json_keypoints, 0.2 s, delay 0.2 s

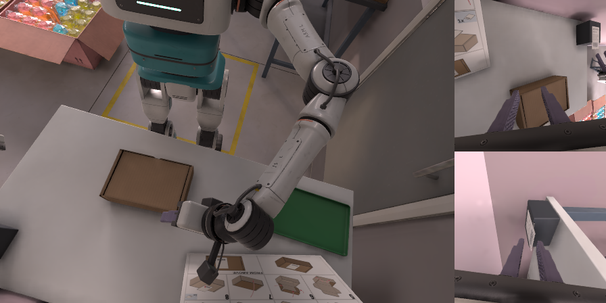R 564 -428 892, 91 36 -20, -23 4 -97, 28. L 583 107 967, -6 -53 -85, -8 -84 53, 48. Base. Camera 643 170 1548, -41 6 -91, -11 99 12
{"right": {"points": [454.8, -471.0, 916.1, 569.9, -429.2, 915.7, 558.8, -427.1, 868.8]}, "left": {"points": [590.1, 170.7, 1068.6, 580.6, 78.5, 985.1, 586.4, 136.0, 948.8]}, "base": [0.0, 0.0, 0.000]}

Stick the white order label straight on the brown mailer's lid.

{"right": {"points": [497.3, -453.7, 906.3, 612.3, -411.9, 905.0, 601.0, -410.0, 858.1]}, "left": {"points": [590.2, 170.7, 1068.6, 580.7, 78.5, 985.1, 586.5, 136.0, 948.8]}, "base": [0.1, 0.1, 0.000]}
